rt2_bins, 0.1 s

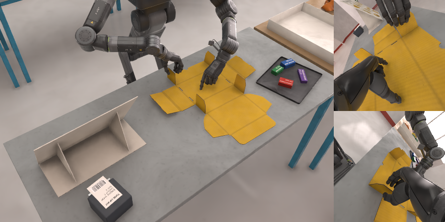R 339 -125 74, 14 0 -99, 0 100 0, 26, tips 15 25 124, 21 67 125, 4 66 125, -13 65 122, -28 69 109. L 469 24 12, 0 0 -100, -14 99 0, 74, tips 15 13 122, 15 -107 123, 6 -43 74, -10 -40 66, -21 -39 60. Base. Camera 1361 -866 1117, -56 39 -73, 56 83 1

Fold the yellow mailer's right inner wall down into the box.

0 128 128 127 128 128 128 205 128 128 128 128 127 128 128 127 128 128 127 128 128 127 128 128 128 128 128 128 128 100 128 128 128 128 129 129 128 128 128 128 128 128 128 128 128 128 128 128
